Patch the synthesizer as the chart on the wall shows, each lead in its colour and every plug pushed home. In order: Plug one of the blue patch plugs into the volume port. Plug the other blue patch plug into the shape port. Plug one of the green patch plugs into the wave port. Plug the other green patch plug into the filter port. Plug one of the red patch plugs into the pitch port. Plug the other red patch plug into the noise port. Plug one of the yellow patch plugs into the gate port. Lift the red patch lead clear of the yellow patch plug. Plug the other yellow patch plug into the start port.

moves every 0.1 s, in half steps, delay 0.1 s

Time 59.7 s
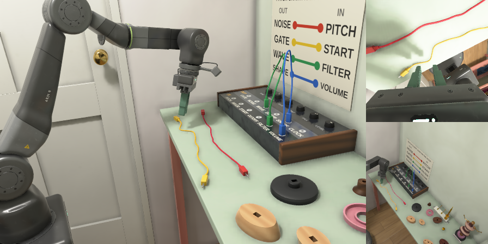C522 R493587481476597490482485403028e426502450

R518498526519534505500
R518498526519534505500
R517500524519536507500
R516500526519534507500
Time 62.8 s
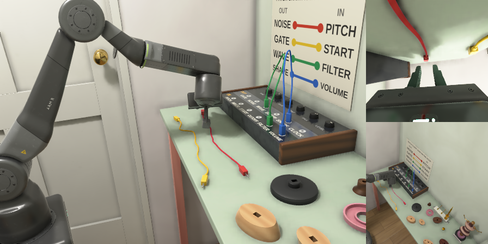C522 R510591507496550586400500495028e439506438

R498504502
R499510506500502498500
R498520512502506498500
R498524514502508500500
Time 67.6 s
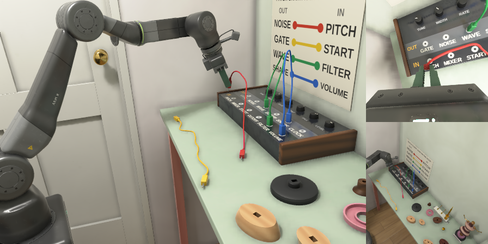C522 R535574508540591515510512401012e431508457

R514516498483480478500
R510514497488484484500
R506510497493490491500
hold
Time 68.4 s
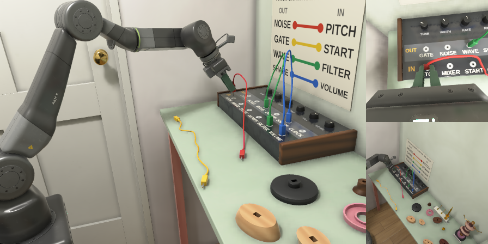C522 R538578508549586511522500403012e430508458

hold
R500498498
hold
hold
R500498498
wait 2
R498504498
R498508498
R500512498
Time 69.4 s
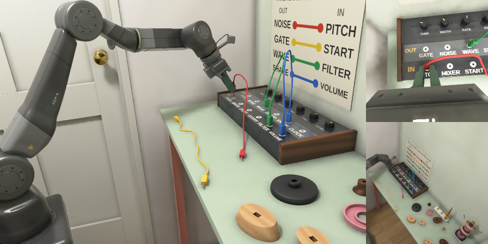C522 R538579508549586511522500403012e430508458

R500516498
R498518498
R498520498
R500520498
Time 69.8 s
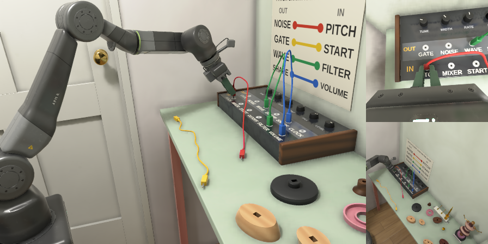C522 R538582508550586511522500403012e430508458

R500520498500500502500
R500526498
R502526498499500504500
R502524498
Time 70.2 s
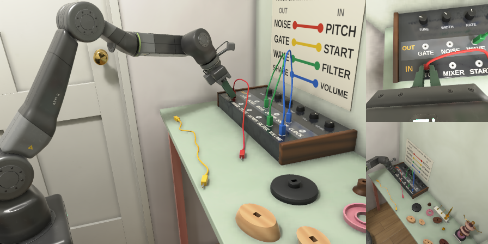C522 R538584508550586512523500403012e431509459

hold
hold
R500510498498500502500
R500498498500500500500
R498494498
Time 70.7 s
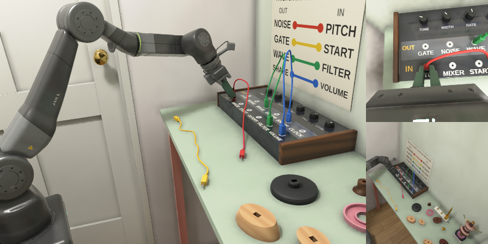C522 R538584508549586512523500403012e431509459

hold
hold
R499498496500500500510
R499500496
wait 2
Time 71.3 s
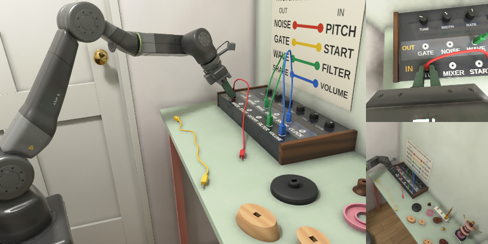C522 R538584508549586512523500403012e431509459

R498498500
hold
R498496498
R498496498
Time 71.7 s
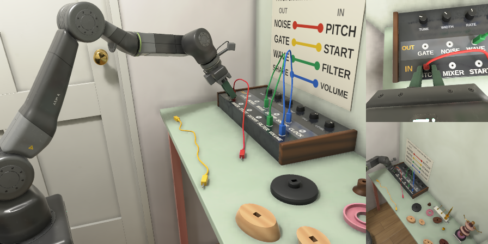C522 R538584508549586512523500403022e431509459

R495492497
R492486497
R483474496
R477466493498498502500
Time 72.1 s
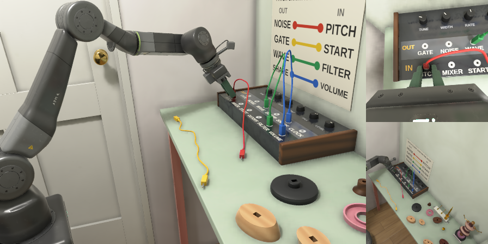C522 R537582507549586512523500403022e429507458

R468460484493492507500
R464462475488486512503
R468470456484480516500
R475484437481476521500
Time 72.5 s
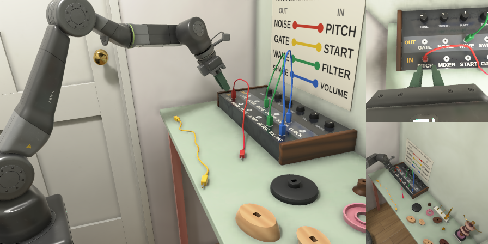C522 R531575504545589510528497404022e426504455

R485494423481474521500
R495502418481472521505
R500508415479474523500
R502510415477474523500
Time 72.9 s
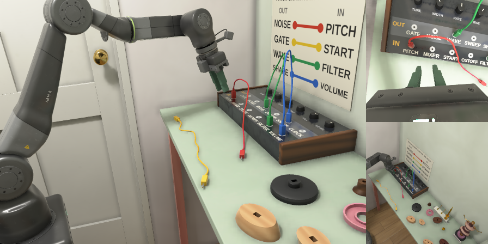C522 R528573489530595504547489412027e427502450

R502510415479474521500
R502510415479474521500
R503512417479474521500
R505512417479474521500
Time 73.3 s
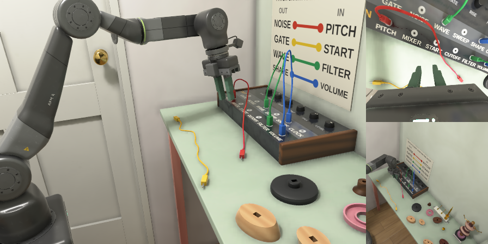C522 R529576471514599493565485425027e434505447

R505512417479474521500
R503516417479474521500
R503518417479474521500
R503520419479474521500
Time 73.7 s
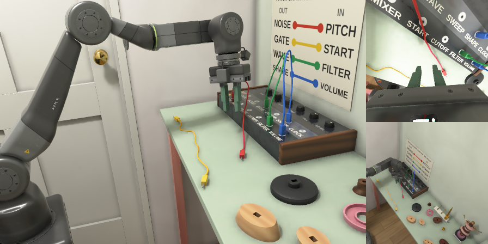C522 R530580452500597477582487444027e442510443

R503526421479474521500
R503530423479474521500
R502534429479474521500
R501534435480476519500
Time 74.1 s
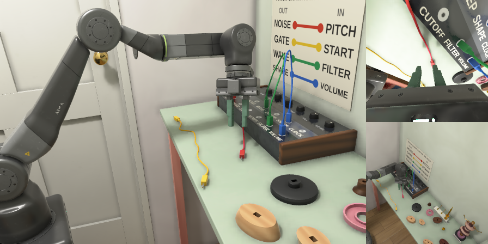C522 R531585437492593464592493461027e447514442

R502526453486482514500
R500516470491490507500
R498506486494496503500
hold
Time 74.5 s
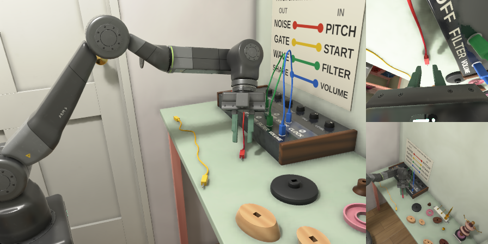C522 R532591426487587453596500474027e451517441

R500498500500500500500
hold
R498500500
R498506500
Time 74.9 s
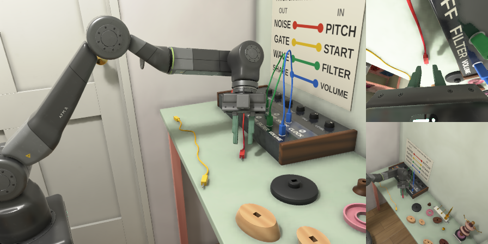C522 R532591426487587452597500474027e451517440

R498514500
R498524500
R498530500502500500500
R498526500
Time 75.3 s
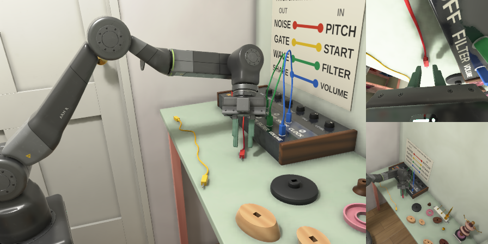C522 R532594426487587452597500474027e452518441

R498518498
hold
hold
R498498500
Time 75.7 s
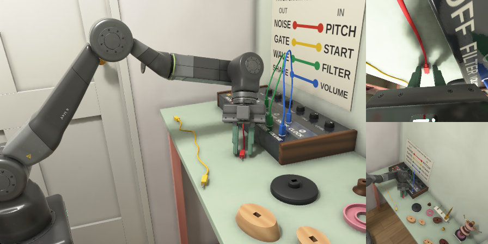C522 R532598426487587453597500474027e453519441

R498498500500500500473
hold
hold
hold
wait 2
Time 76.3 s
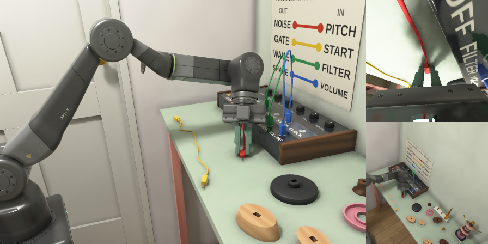C522 R532598426487587453597500474012e453519441

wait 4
R498498502
hold
hold
hold
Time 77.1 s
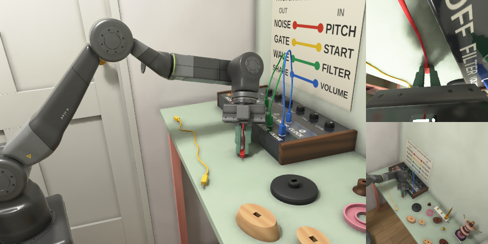C522 R532598426487587453597500474012e453519441

R496490501502500498500
R492478503505500495500
R491456507515504490500
R490440514522508487500
R493432523528510484500
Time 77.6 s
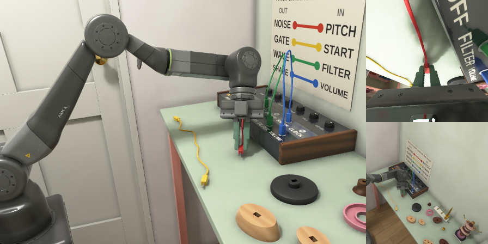C522 R531592427491591459596497472012e447513438

R499436536532510481500
R509446549533510479500
R518454558533510479500
R523464563534510481500
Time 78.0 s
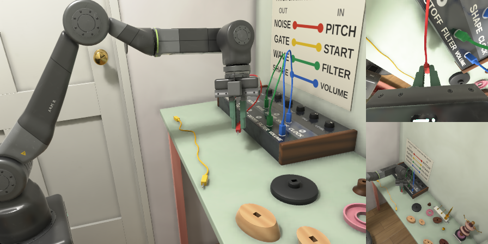C522 R531581434500598478593492465012e441507436

R525470567534510481500
R528476569533512479500
R528476569533512479500
R528478569535510479500
